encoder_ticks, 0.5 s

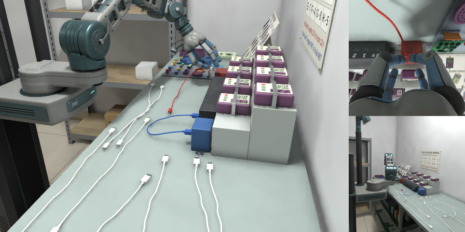R joints -6 -73 53 67 47 39 -5, 524 481 903, 59 3 -81, 55 73 42, 46, tips 0 -15 156, 19 0 156, 0 50 166, -50 0 167. Torso joints 576. Base. Camera 743 -795 1276, -26 86 -44, 96 28 -1
1981,1217,2653,2810,2587,2493,1986,46,0,-15,156,19,0,156,0,50,166,-50,0,167,576,0,0,2048

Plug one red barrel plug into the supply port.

1981,1199,2651,2823,2594,2492,2001,39,0,3,146,-12,0,136,0,60,166,-59,0,166,576,0,0,2048
